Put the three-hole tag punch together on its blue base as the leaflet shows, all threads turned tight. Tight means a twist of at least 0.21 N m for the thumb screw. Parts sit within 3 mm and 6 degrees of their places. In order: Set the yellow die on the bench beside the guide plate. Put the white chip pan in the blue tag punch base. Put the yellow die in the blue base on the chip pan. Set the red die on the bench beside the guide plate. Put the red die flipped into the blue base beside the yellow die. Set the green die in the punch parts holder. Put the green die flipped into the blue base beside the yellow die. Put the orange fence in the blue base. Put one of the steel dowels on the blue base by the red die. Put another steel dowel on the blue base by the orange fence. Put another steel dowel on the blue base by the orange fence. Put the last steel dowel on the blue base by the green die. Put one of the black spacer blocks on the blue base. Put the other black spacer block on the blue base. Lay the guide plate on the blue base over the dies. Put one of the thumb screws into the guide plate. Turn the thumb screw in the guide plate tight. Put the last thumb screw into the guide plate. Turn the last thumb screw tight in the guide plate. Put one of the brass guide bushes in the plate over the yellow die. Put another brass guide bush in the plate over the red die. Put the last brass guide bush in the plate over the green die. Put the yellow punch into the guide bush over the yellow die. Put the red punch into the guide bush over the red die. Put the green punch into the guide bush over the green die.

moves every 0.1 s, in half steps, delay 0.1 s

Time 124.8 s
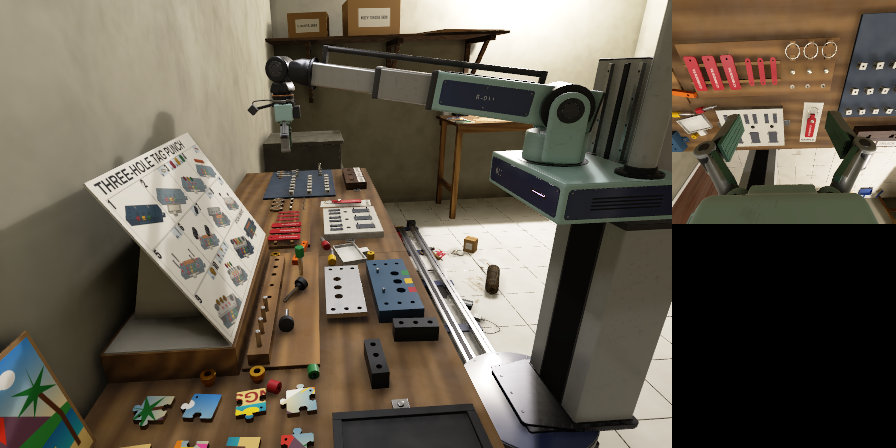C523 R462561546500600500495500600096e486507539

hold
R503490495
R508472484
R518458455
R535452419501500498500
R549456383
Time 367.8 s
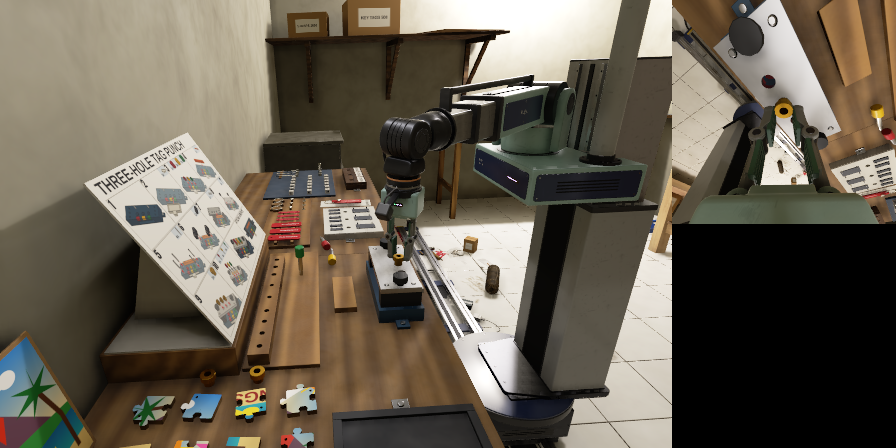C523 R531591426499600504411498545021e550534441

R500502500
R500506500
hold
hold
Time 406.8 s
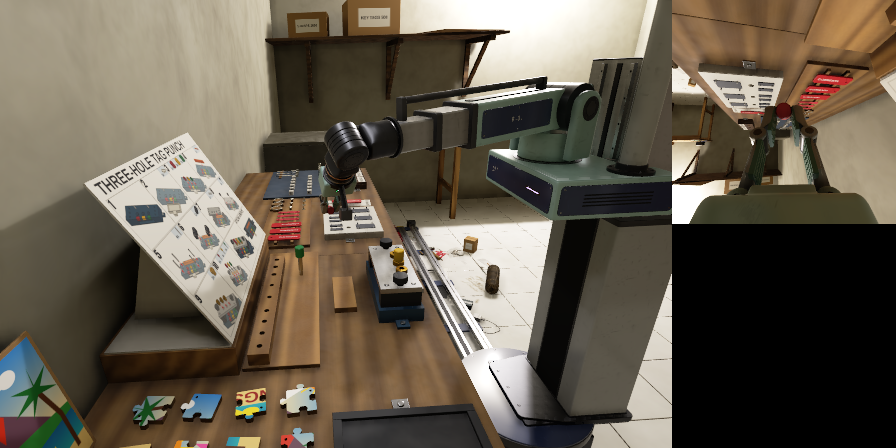C523 R496580471484578560403500475019e528538447

R551412418428512483500
R557428410422512485500
R561442403420512486500
R564456398420512486500
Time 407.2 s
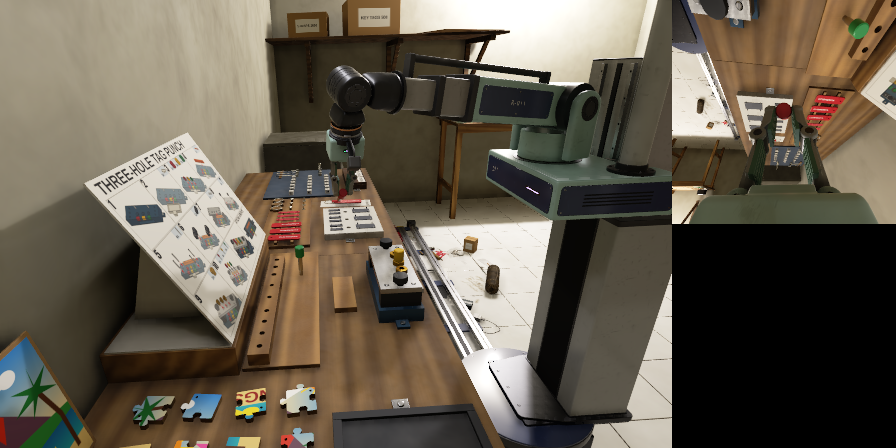C523 R504566459494596526402499481019e530517453

R566468392419512488500
R568480389419512488500
R571492388420512490500
R572506386421512491500
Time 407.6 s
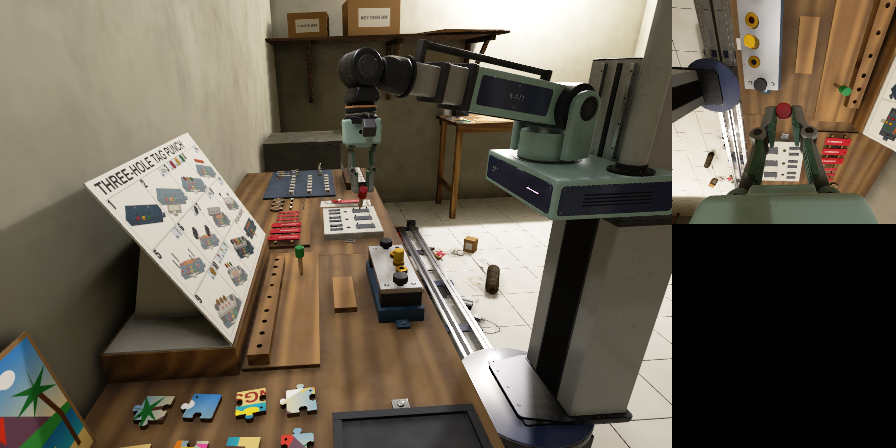C523 R515561442501599484401499487019e536510460

R571524388425512493500
R566548392434512493500
R560568405446510495500
R544576432466508496500
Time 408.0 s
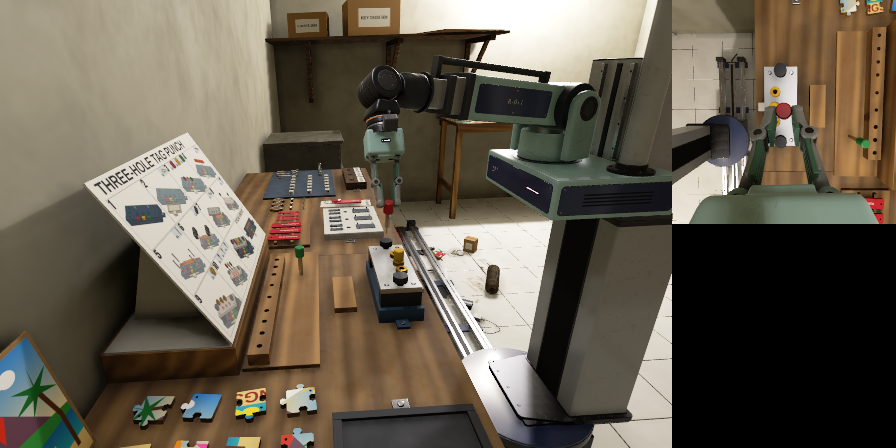C523 R526565425503585448400499493019e546518464

R527572460480504499500
R512552481
hold
hold
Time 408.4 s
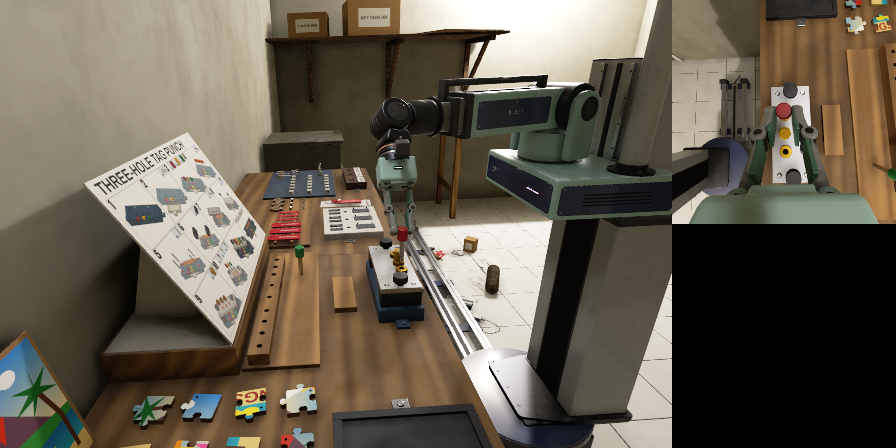C523 R530576418503578438400500495019e552530464

hold
hold
hold
R500506500501500498500
R500512500
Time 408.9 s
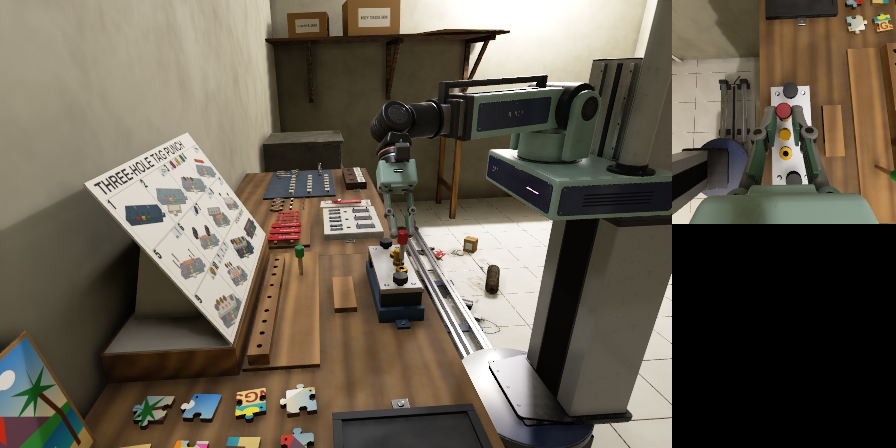C523 R530577418502578438400500495019e552532463

R500518500502500496500
R500522500
R500526500
R500530500
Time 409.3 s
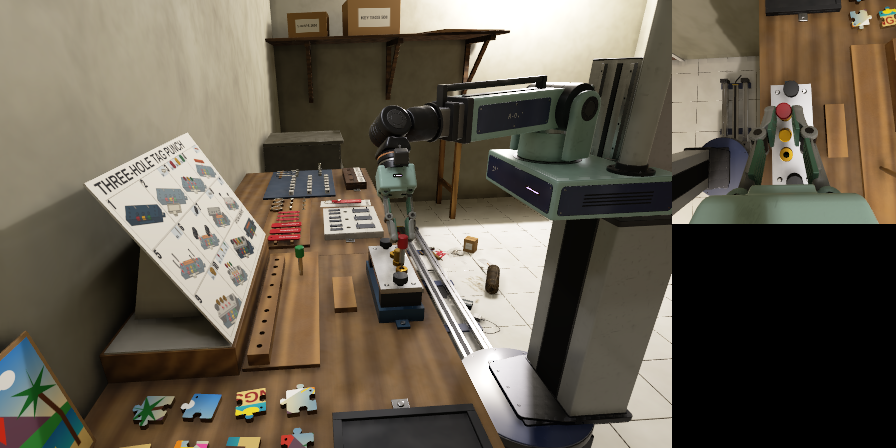C523 R530579418504579439400501495019e551533463

R500534500
R500538500
R500538500
R502534501
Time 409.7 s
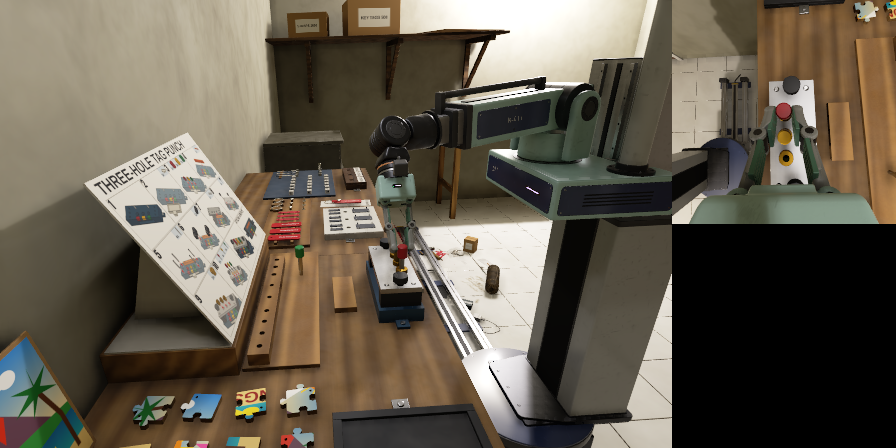C523 R530585418504579439400501496019e551537463

R499526502
R499520502
R500514500
R500510500
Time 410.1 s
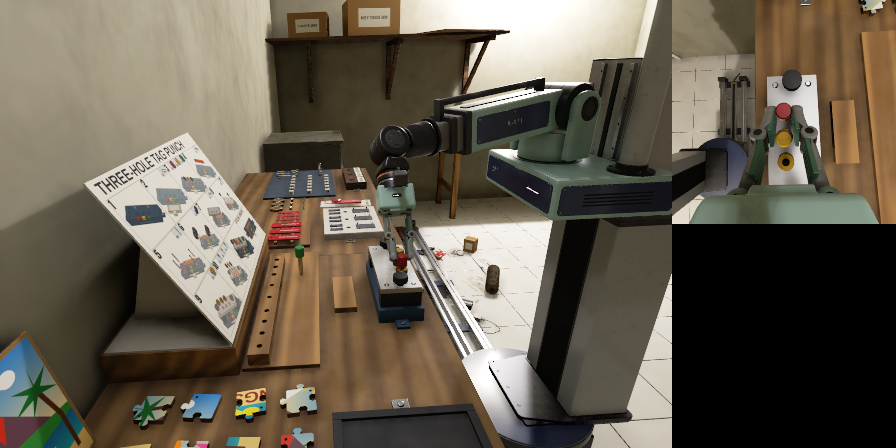C523 R530589418504579439400501496019e551541463

hold
R500504500
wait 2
R500500500
R500500500500500500510
R500500500500500500509
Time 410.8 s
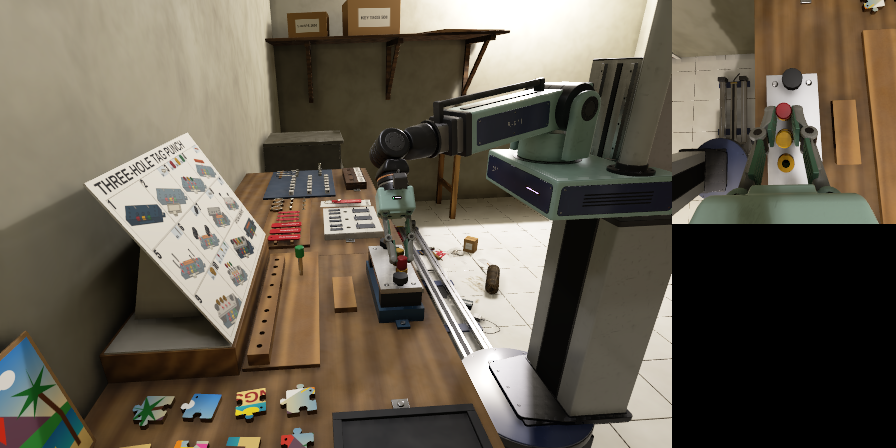C523 R530590418504579438400501496019e551542463

hold
hold
hold
hold
R500484500
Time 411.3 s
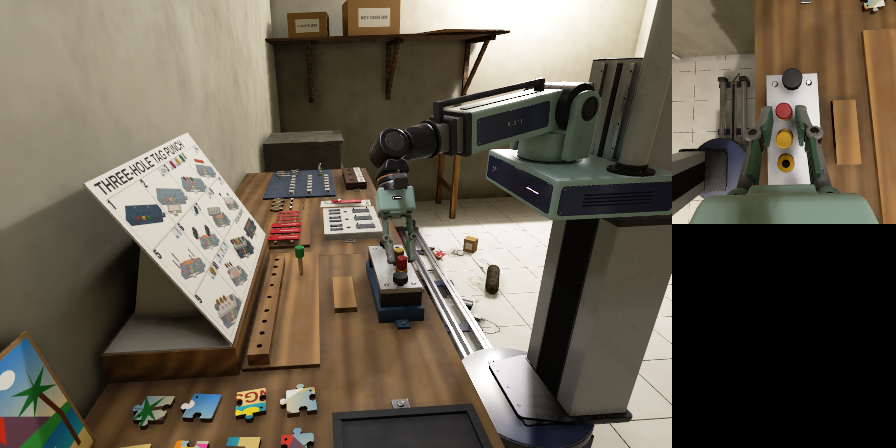C523 R530590418504579438400501496028e551542463

R497466501
R486448506506502501500
R468440515513504502504
R435444530524506501500
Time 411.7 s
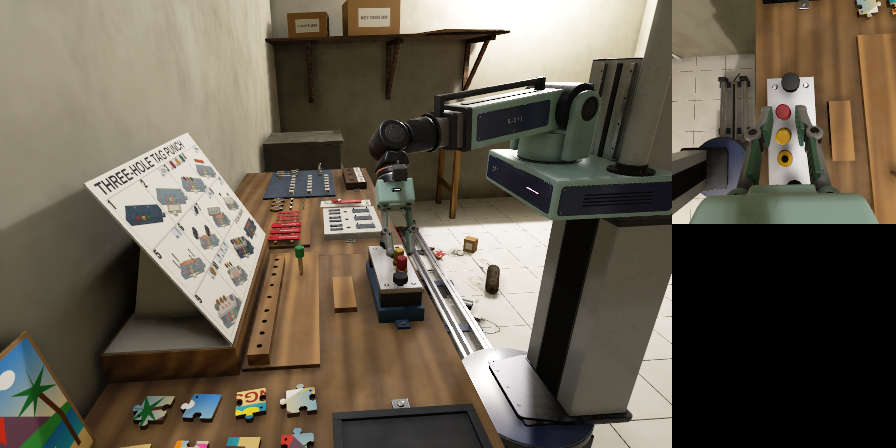C523 R529585419503580440400501496028e551539463

R406452544531508500500
R384464555538510499500
R373474559543510500500
R371486562546512499500
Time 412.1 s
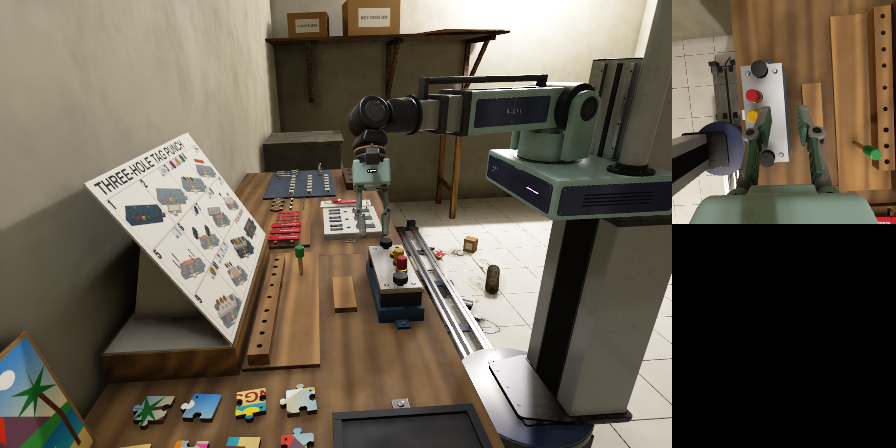C523 R515578425501589454400501500032e540529461

R370496561547512500500
R369508563547512500500
R372520560546512499500
R381542556544510498500
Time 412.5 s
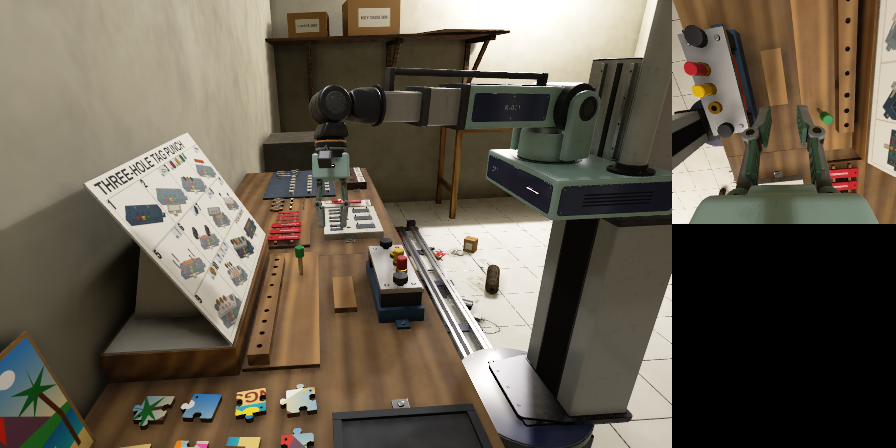C523 R495577435499597477400501507032e521523457

R397560548539510498500
R428566535530508498500
R458560521519506498500
R481540511
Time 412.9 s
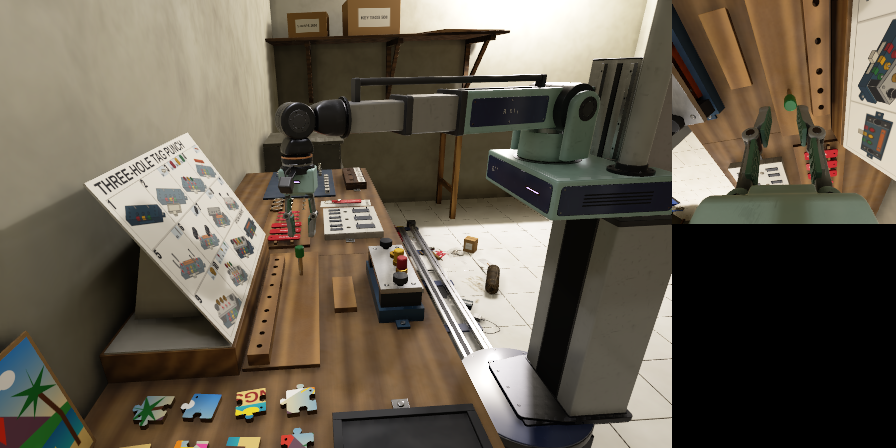C523 R479586442500600497401500512032e504528453

R494522504504500500500
hold
hold
hold
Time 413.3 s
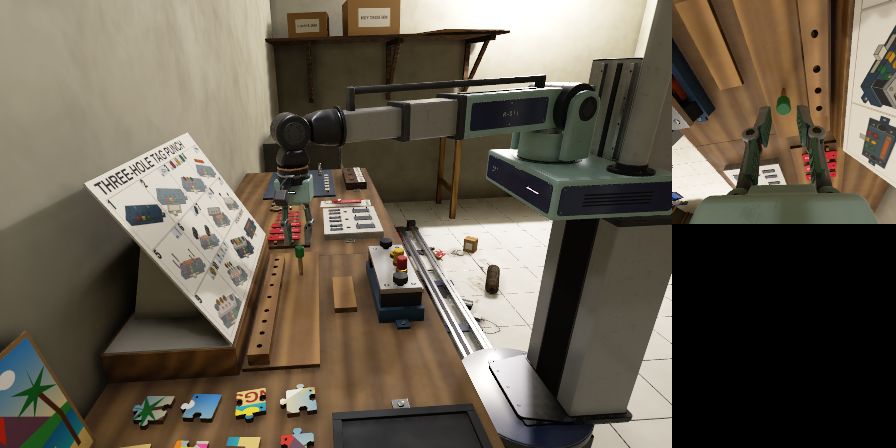C523 R478589443500600500401500512032e501532451

hold
R501508498
R501516498
R501526498
R500530500
R500530500
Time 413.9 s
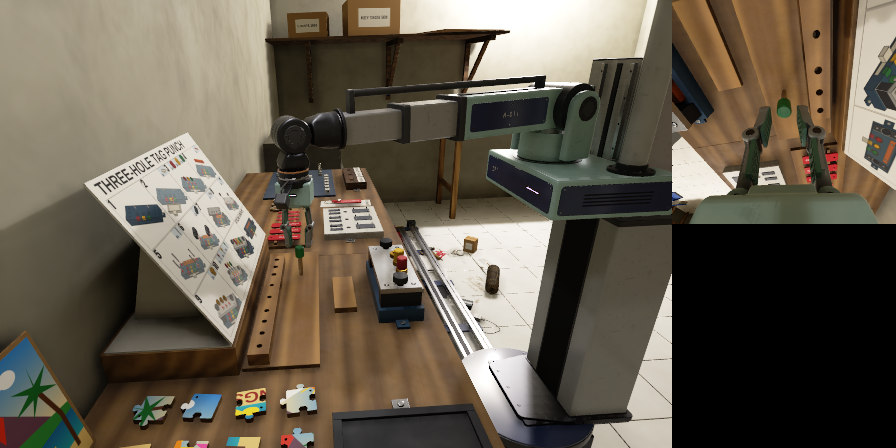C523 R478591443500600500401500512032e502534451

R500524500
R500516500
hold
hold
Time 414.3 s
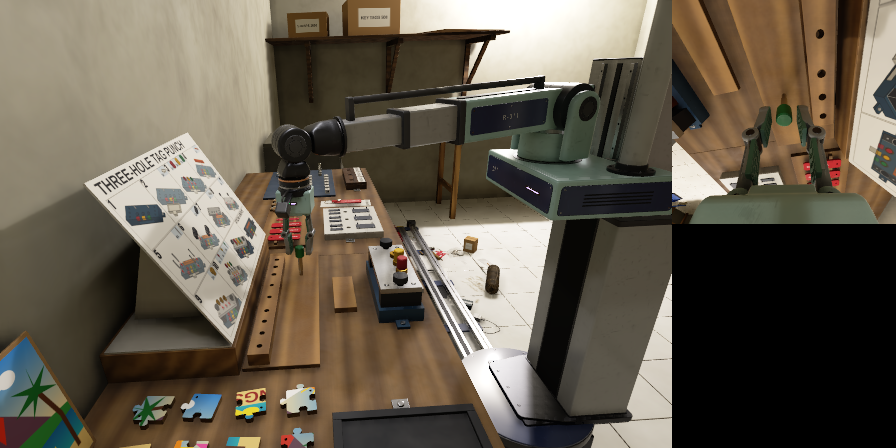C523 R478596443500600500401500512032e502538451

R500500500500500500478
hold
hold
hold
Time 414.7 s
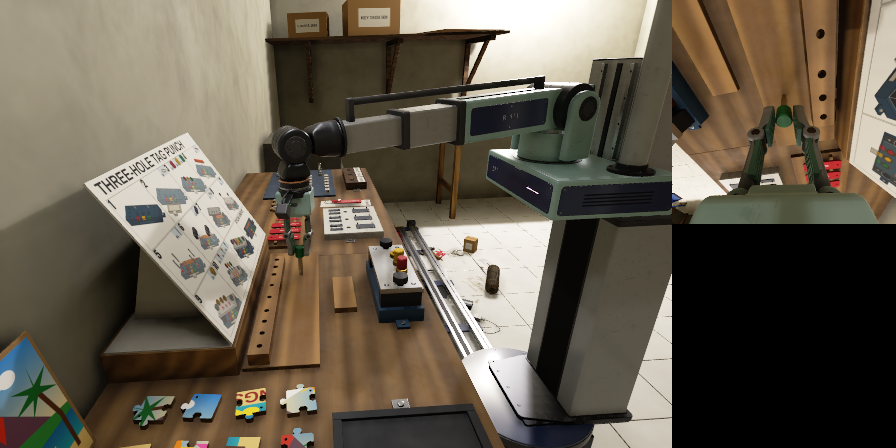C523 R478596443500600500401500512019e502538451

hold
hold
R503478499
R510452498
R539420493
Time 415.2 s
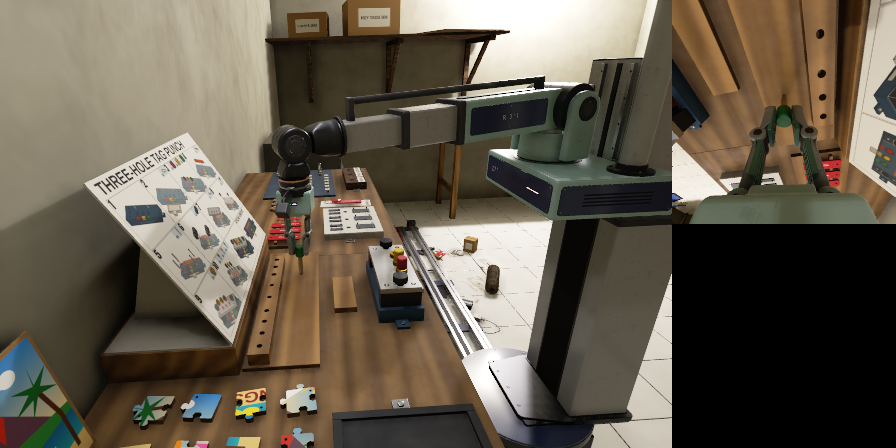C523 R478595443500600500401500512019e502537451

R573402486
R610404478
R638418472
R658440468500502500500
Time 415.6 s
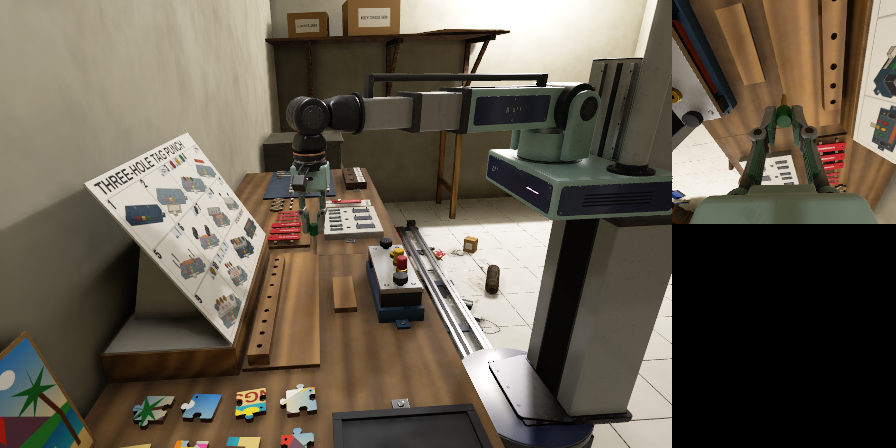C523 R490580440500600500401500512019e510526450

R666456466
R668476467
R660492469
R627512475
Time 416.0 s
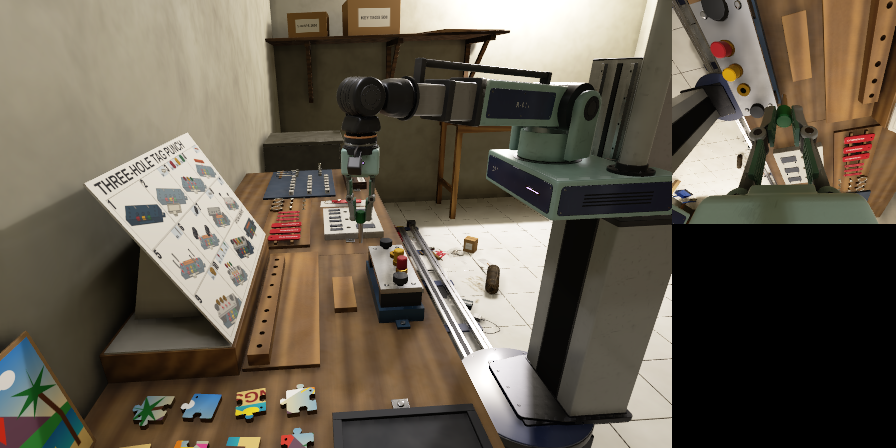C523 R515574435499600500401499513019e535519447

R588522482
R547522491
R521514495
hold
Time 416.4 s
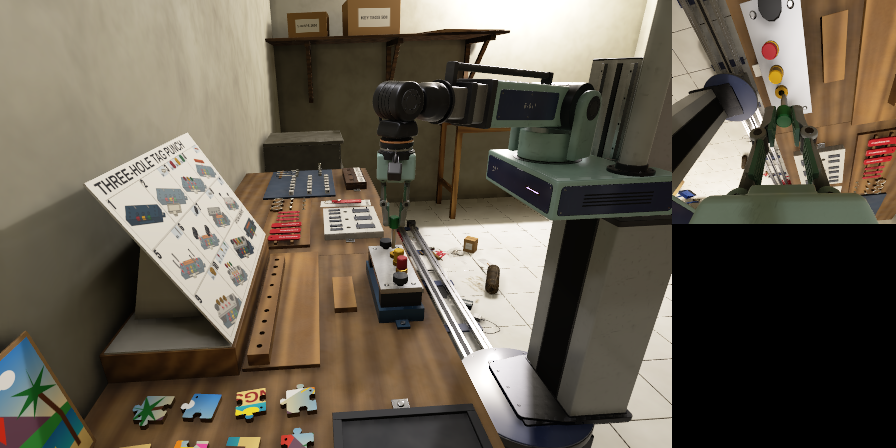C523 R529576433500600500401500513019e550521446

hold
hold
R500506500
R500512500
R500518500
